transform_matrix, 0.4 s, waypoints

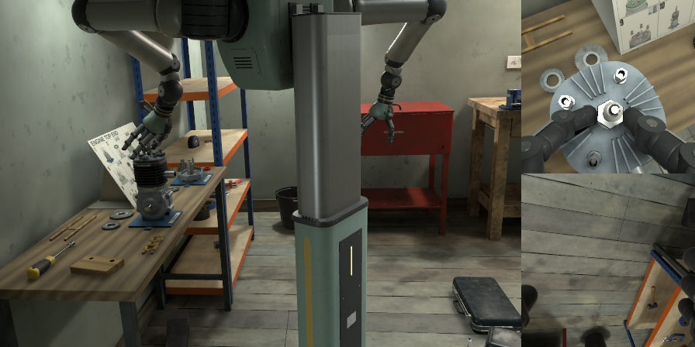R 94 -634 202, 26 5 -96, 62 76 21, 117, tips 0 -68 145, 23 67 147, 0 67 147, -23 67 147. L 547 83 265, 58 3 -82, 5 -100 0, 19, tips 0 20 145, 23 -84 142, 0 -16 147, -23 -83 142. Base. Camera -784 1033 596, 64 -72 -27, -76 -65 -5
right matrix: -0.742 0.616 0.264 0.094 0.649 0.759 0.050 -0.634 -0.170 0.209 -0.963 0.202; gripper: 0.117; thumb: 0.000 -0.068 0.145; index: 0.023 0.067 0.147; middle: 0.000 0.067 0.147; ring: -0.023 0.067 0.147
left matrix: 0.816 0.049 0.576 0.547 0.040 -0.999 0.029 0.083 0.576 0.000 -0.817 0.265; gripper: 0.019; thumb: 0.000 0.020 0.145; index: 0.023 -0.084 0.142; middle: 0.000 -0.016 0.147; ring: -0.023 -0.083 0.142
base: 0.000 0.000 0.000

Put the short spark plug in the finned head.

right matrix: -0.742 0.616 0.265 0.094 0.649 0.759 0.050 -0.634 -0.170 0.209 -0.963 0.202; gripper: 0.118; thumb: 0.000 -0.069 0.145; index: 0.023 0.066 0.147; ring: -0.023 0.066 0.147
left matrix: 0.816 0.049 0.576 0.548 0.041 -0.999 0.028 0.082 0.577 0.001 -0.817 0.258; gripper: 0.004; thumb: 0.000 0.015 0.144; middle: 0.000 -0.008 0.144; ring: -0.023 -0.083 0.143
